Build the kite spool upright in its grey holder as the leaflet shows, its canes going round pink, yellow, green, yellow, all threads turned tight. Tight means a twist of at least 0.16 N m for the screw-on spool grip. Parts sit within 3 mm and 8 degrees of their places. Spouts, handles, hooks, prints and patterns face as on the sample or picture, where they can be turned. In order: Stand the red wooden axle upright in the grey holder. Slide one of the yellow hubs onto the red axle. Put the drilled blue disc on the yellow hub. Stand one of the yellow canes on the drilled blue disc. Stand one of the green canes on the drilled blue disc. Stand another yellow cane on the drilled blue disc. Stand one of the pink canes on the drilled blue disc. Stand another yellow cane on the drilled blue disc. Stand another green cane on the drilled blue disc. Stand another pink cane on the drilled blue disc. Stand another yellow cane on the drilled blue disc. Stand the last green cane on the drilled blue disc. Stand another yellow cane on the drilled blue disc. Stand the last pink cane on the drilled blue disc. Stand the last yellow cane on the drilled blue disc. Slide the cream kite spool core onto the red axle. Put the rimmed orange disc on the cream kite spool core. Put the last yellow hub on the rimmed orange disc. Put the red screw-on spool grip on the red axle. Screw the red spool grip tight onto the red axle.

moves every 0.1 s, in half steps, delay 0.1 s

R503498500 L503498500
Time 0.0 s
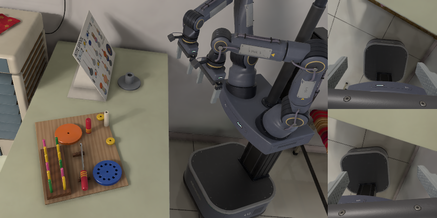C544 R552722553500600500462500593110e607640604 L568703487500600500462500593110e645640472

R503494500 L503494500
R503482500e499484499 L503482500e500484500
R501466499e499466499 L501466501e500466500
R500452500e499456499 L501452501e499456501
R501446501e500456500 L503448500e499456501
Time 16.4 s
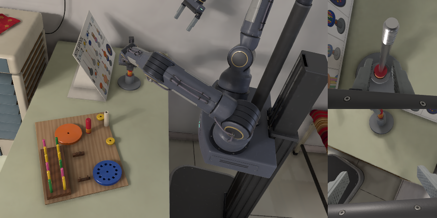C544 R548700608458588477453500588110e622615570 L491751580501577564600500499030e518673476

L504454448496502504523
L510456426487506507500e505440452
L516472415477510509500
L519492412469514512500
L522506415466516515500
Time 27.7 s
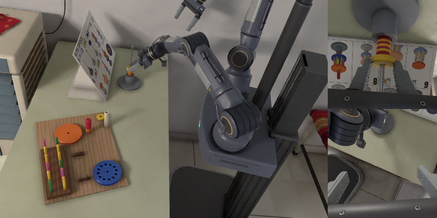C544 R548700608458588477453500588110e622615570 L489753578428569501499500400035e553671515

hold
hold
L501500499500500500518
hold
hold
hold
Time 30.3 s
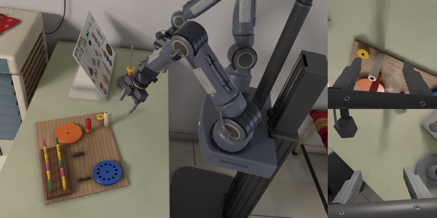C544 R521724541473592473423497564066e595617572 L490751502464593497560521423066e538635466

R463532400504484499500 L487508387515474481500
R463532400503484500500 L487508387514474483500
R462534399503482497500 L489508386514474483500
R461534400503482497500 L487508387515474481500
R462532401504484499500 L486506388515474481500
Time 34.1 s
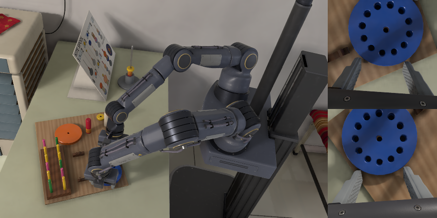C544 R482775447497597476401500514066e538681506 L479775420504597524599500486067e532662397

hold
hold
hold
R504476490 L503476514
R504454490 L503454514
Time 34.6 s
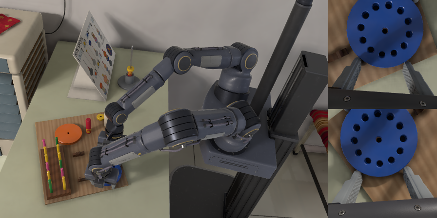C544 R482775447497597477401500514066e538682505 L479775420503597523599500486067e531662398

R503434491 L503436517
R506428494 L504432518
R507424498494502500500 L506428523
R509420503 L506422528504502499500
R510414510497502500500 L509418534
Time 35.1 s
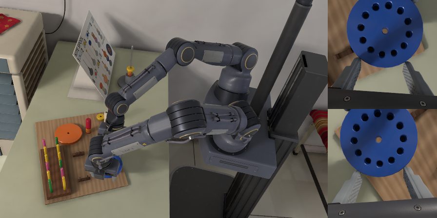C544 R483762448497597477401500515066e539671507 L479761421503597523599500486067e536652399

R513412515497502500500 L510416538503504500500
R514410517496504501500 L512414542
R514408520 L513410544504504499500
R514408520496504499500 L513412544
R513408518e526448522 L512412542504504499500
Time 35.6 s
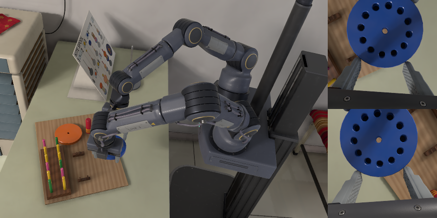C544 R485741454496597477401500517066e544654514 L481740427504597523599500483067e544640403

R514408520497504500500 L512410542
R514410520 L513412544504504501500
R516410524496504501500 L513414549504504501500
R519420532494506500500 L516422555504506499500
R523436542494506500500 L519438566504508499500
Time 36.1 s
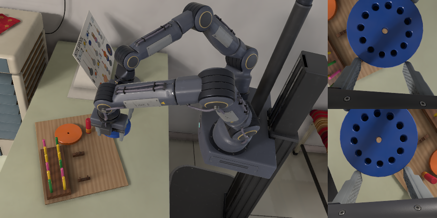C544 R488719461495597477402500520066e551641521 L483718435504597523598501481067e552631408

R525456552497506500500 L522458575504508499500
R529476559497508500500 L525478583504508499500
R529490559497508500500 L525492583504508499500
R526500553496506501500 L524502576503508500500
R522502541496506501500 L519504563503506500500
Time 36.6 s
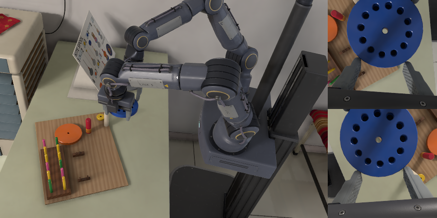C544 R494710477494597478404500526066e559630533 L487709451506597523597500475067e554628412

R516500521 L515502545
L510498524506502500500
R503496491
hold
hold
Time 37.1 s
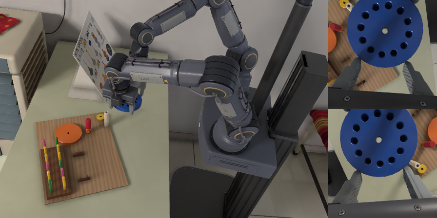C544 R497711484493597478404500529066e562627538 L489710458507597523596500472067e553627414

hold
B500500494
B500500482
B500499469
B500499457
L506498514 B501499445
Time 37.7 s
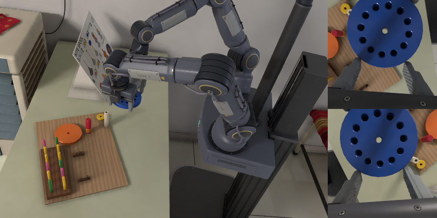C544 R496711489492597478406500533066e564627541 L488710464508597523595500468067e549627417

B501499436
B501498430
B500498424
B500499421
B500499420
